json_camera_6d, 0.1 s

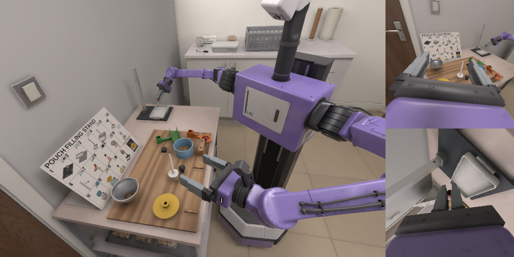R -244 -206 1277, -49 87 -4, 68 41 61, 13. L 10 113 509, -79 -27 55, 61 -41 68, 94. Base. Camera 710, -6 -78 -62
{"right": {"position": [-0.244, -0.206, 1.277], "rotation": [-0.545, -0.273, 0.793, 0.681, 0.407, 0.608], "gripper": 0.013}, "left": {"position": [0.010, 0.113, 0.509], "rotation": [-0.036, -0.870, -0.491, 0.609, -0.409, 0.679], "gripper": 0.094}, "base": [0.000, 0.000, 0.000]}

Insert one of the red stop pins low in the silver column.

{"right": {"position": [-0.253, -0.221, 1.302], "rotation": [-0.385, -0.244, 0.890, 0.731, 0.508, 0.456], "gripper": 0.000}, "left": {"position": [0.010, 0.114, 0.509], "rotation": [-0.036, -0.870, -0.492, 0.609, -0.409, 0.679], "gripper": 0.094}, "base": [0.000, 0.000, 0.000]}
